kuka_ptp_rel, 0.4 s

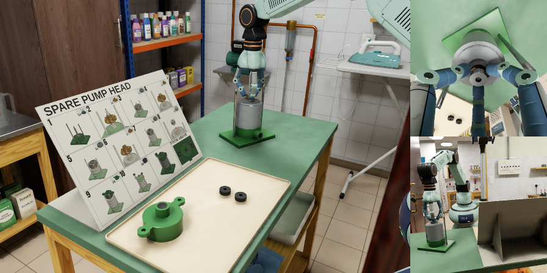R joints 19 40 67 3 66 153, 568 -202 965, -1 0 -100, -99 -10 1, 27, tips 0 -21 146, 18 11 146, -20 11 147. Torso joints 258. Base. Camera 147 805 1296, 46 -78 -42, -86 -51 1

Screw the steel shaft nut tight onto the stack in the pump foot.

PTP_REL {A1 0.06, A2 -0.14, A3 0.29, A4 0.07, A5 -0.47, A6 -50.91}
GRIP(33.3)
SET_middle({middle_x 1.5, middle_y -0.4, middle_z 0.1})
